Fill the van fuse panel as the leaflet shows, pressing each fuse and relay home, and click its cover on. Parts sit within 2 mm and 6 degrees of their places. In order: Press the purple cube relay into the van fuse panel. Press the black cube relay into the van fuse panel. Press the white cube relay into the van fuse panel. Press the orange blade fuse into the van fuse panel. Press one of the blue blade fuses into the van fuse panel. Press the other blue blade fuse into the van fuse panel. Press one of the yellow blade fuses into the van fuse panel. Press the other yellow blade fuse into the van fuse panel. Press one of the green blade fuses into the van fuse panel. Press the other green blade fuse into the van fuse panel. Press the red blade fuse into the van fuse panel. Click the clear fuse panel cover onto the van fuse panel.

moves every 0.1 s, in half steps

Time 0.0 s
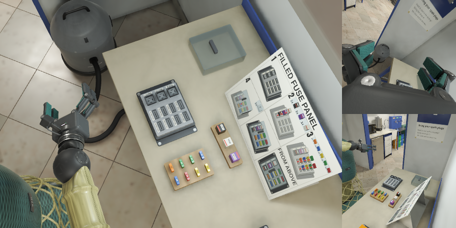C570 R435741348481537591588465533112e483703182

hold
B500500506
B500500521
R498500503 B500500538
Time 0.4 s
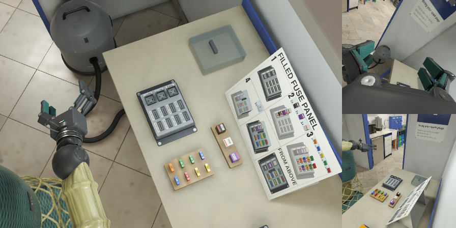C570 R432741351477537590586465536112e485703186

B500500550
B500500554
B500500548
B500500534
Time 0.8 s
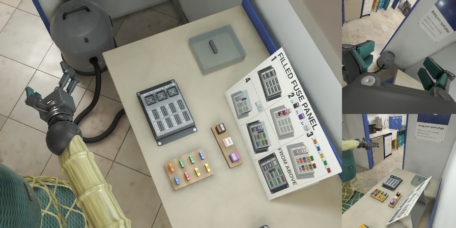C570 R419741363465537586580465548112e496703207

B500500516
R501500498
hold
R501500498
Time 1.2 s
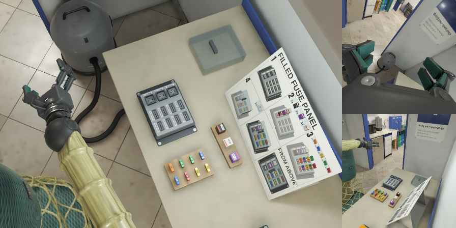C570 R418741364463537585579465550112e498703211

hold
hold
R511504499500502500500
R528508498500506500500
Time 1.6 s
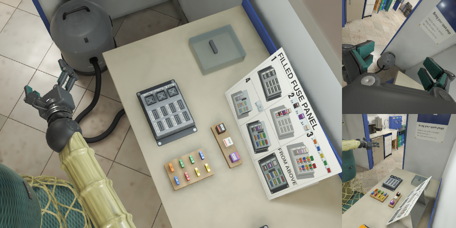C570 R419742364464537586580465549112e498704211

R552514495499514502500
R569518493496522502500
R569520493494530500500
R562518495494536500468
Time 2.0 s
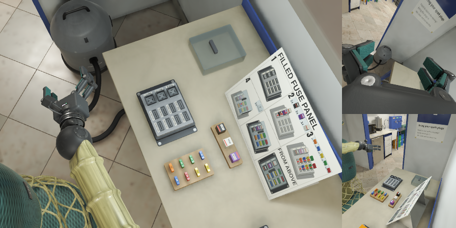C570 R433745362480539590588467535112e500708204

R556516496496538502500
R554514496496538505500
R551512496496538505500
R551514496496538502500
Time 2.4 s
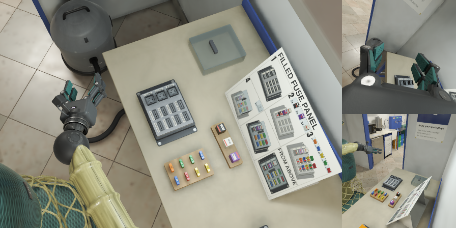C570 R444748361500541591595470513080e502712204

R551514496496538502500
R551514496495538503500e502494520
R551512496496538505500
R551512496497538503500
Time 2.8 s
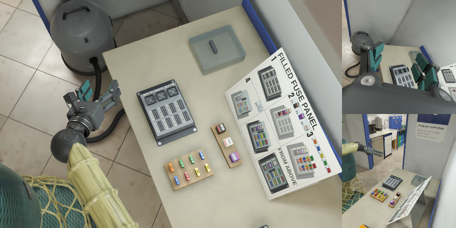C570 R456751360527544586595473484080e502711207

R549514495497538503500
R549514495497538503500
R551514493497540503500
R549514495498540506500
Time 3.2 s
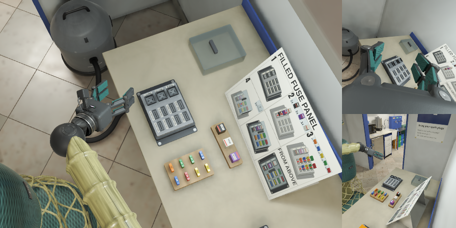C570 R467754358548546575588476459080e501708212

R549514495498538506500
R549514495499538504500
R551512493499538504500
R549514495499538504500
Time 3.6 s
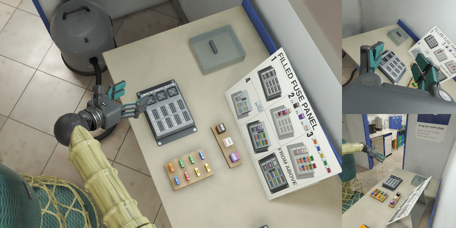C570 R478757356564549559574479436080e500705219

R549514495499538504500
R549514495499538504500
R551514493499538504500e499498541
R548512494500538506500
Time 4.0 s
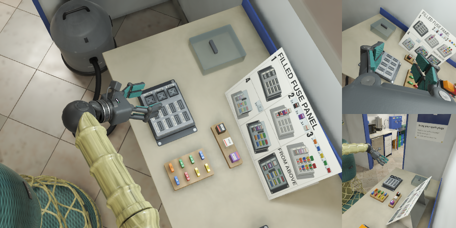C570 R489760355576551540555481419080e500704227

R548514494502538504500
R549514495502538504500
R548514494502538504500
R549514492502538504500
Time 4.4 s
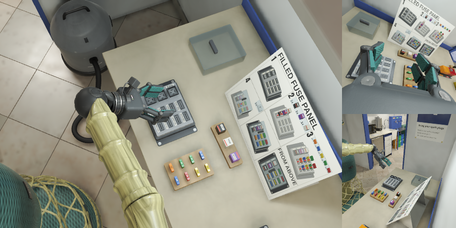C570 R500763353582554518531485406080e500704234

R548514494502538504500
R549514495502538504500
R546514495502538504500e492494538
R548516494503538503500e480476538
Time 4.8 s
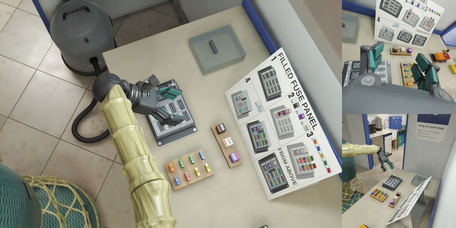C570 R511767351583556496503487401080e500705242

R546512492503536503500e474468536
R545512494503536503500e473468538
R546514495503536503500e473472540
R548512494504536501500e473476540
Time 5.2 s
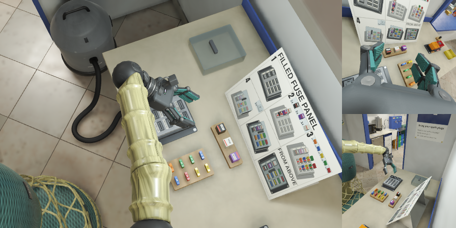C570 R521769350578558475477490403080e494698250

R548512494504536501500e475480542
R546512492506536502500e476482543
R546514492506538502500e475484544
R545514494504536501500e478490547
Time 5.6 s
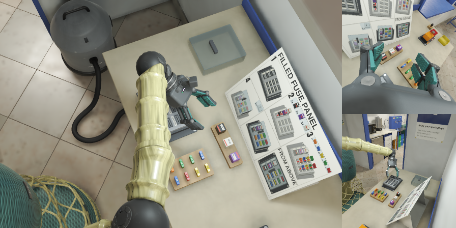C570 R531772348569560459454493412080e489694259

R545516494504536501500e480496548
R546516492506536500500e484502547
R545516491506536500500e495514540
R545518491506536500500e496518541
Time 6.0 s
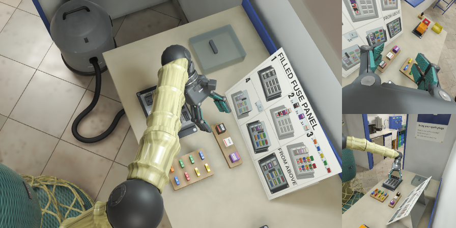C570 R542776346553562442429496430080e486695269

R546520489504536498500e495518543
R546522489504536498500e503526539
R551528486504534498500e502528541
R558538479504532498500e508536536
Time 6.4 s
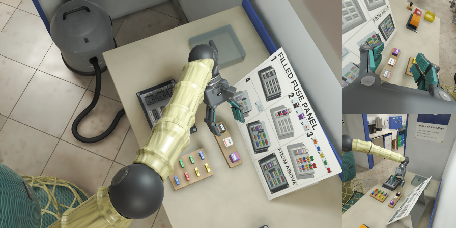C570 R553782343536564432413498452080e486701278

R556546474504526498500e521544521
R550552472501518498500
R534544476501508498500
R516530485
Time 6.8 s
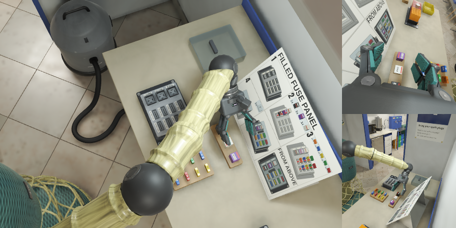C570 R562792338529565429407500462080e491710281

R502512491
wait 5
R499500502
hold
R499498502
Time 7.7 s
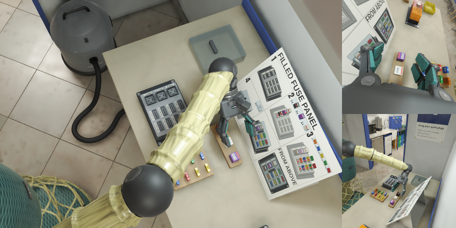C570 R562793337529565430408500462080e491710280

hold
hold
R500506487500500500461
R501512472
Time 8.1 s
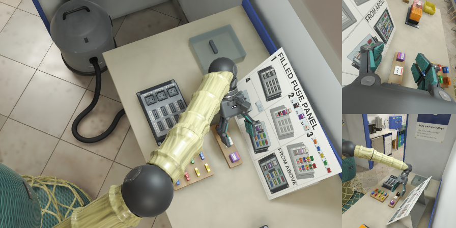C570 R562793336529565430408500462076e491710279

R502520452
R503528442498500499500
R502540452
R500548469
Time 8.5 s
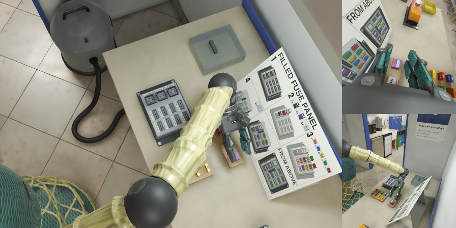C570 R562798327530564429408501461041e494708272

R502546486
R501536496
R498518499
R497504500
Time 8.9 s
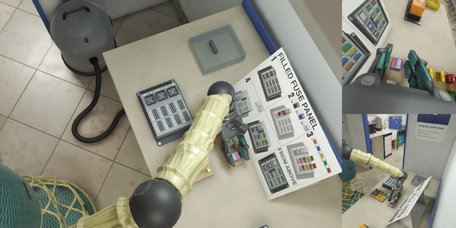C570 R563807324530564429408500462041e496711272

hold
R499500502500500500460
hold
hold
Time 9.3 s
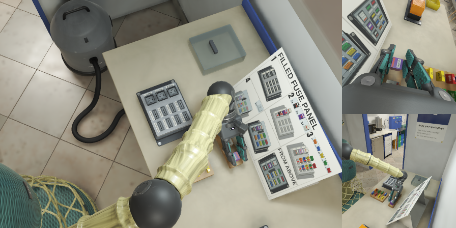C570 R563807324530564429408500462027e496711272

R500498500
hold
hold
R500478500
R499454502
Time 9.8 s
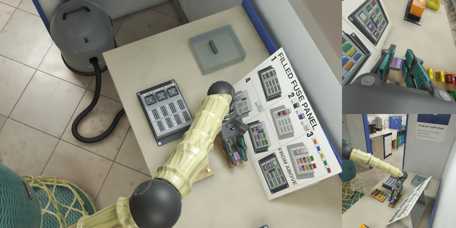C570 R563807324530564429408500462027e495711272

R492436506
R484434513500498500500
R469444526500490500500
R456460539498482499500
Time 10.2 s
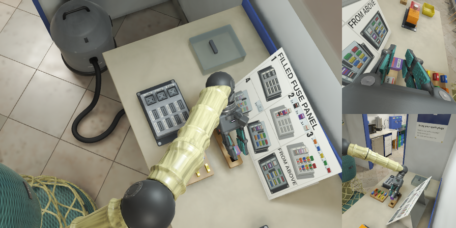C570 R559793327532564430409500459027e491703270

R457476537498474499500
R468492531500466500500
R476500522502464501500
R477500520502464501500
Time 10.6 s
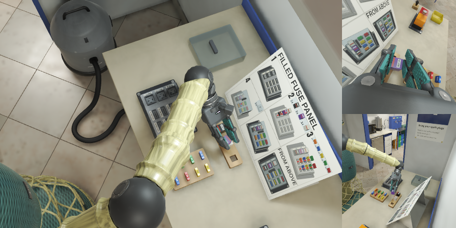C570 R552790334548564439421501439027e486696270

R479498521502464501500
R478498523500462500500
R479498521500462500500
R477500520502462501500
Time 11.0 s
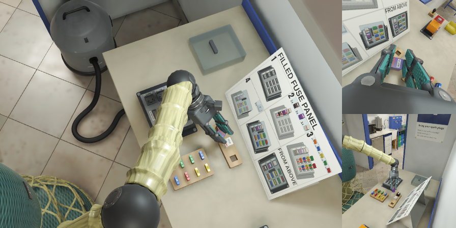C570 R548790338563564455441500419027e484691265

R477498520502464501500
R477498520500464500500
R479500521500462500500
R479500521502462501500
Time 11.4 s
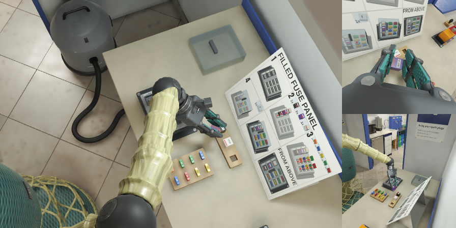C570 R543790342571564471462500407027e482687259

R477498520502462501500
R477500520500462500500
R477500520500462500500
R477498520500462500500
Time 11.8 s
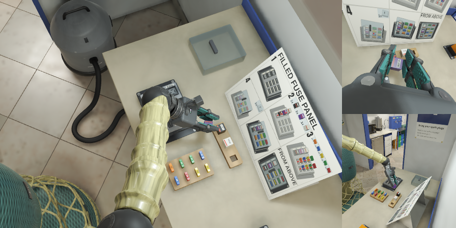C570 R538790348577564495494500400027e482685252

R477498520502464501500
R476500522502464501500
R478500523500462500500
R477498520500462500500
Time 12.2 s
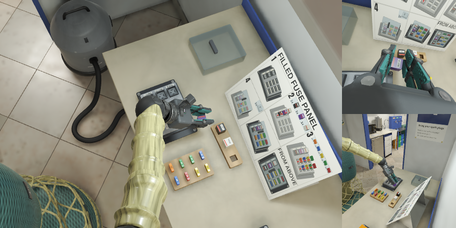C570 R533790352575564516521500402027e484684244

R477498520502462501500
R477500520502462501500
R477500520500462500500
R477498520500462500500
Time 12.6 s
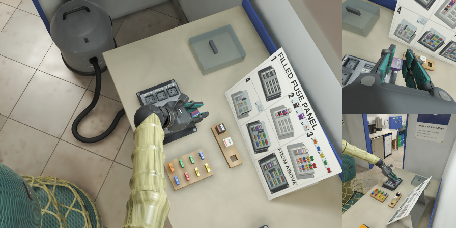C570 R529790357567564536548500412027e486686236

R476498522502462501500
R477500520502462501500
R477500520500462500500
R477498520500462500500
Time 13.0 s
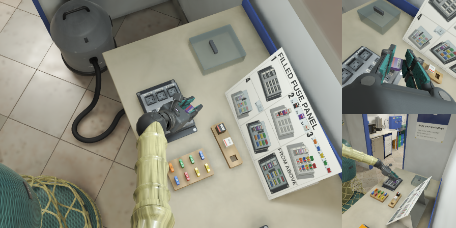C570 R524790361555565553570500429027e488688229

R476498522502462501500
R477500520502462501500
R479500519500462500500
R477500520500464500500
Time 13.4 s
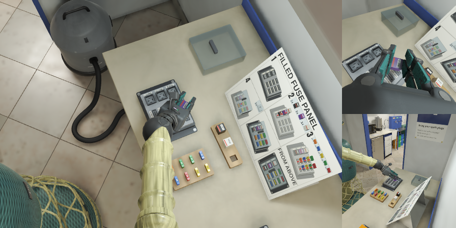C570 R518790366537565567587500451027e489689225

R475498520500464500500
R476500522500462500500
R477500520500462500500
R475500520500462500500
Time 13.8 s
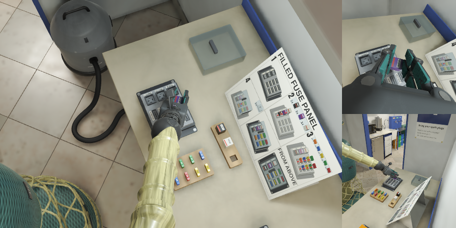C570 R514790370520565574597500474027e482682232

R476500519499464502500
R476500519499464502500e461472561
R476500519500462500500e480490548
R477500517500462500500e489498543
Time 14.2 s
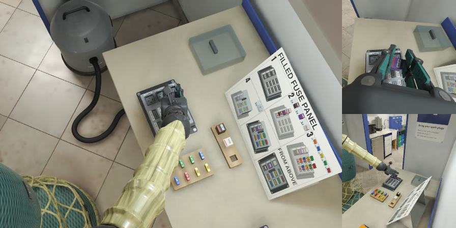C570 R508790374496565576600500505027e474675246

R476500519500462500500e496504541
R472502523500464500500
R463508531500468500500
R460514534500472500500
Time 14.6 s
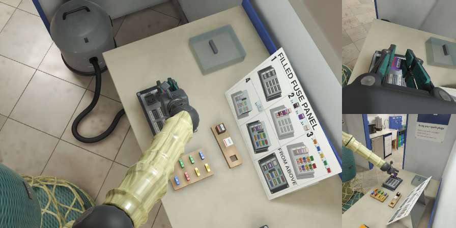C570 R503790379478565573596500529027e473677255

R472522523500484500500
R489524509
R498516499502500501500
hold
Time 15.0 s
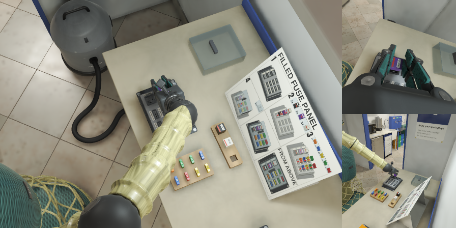C570 R498795383471565570592500538027e476680259

hold
hold
hold
R504510498
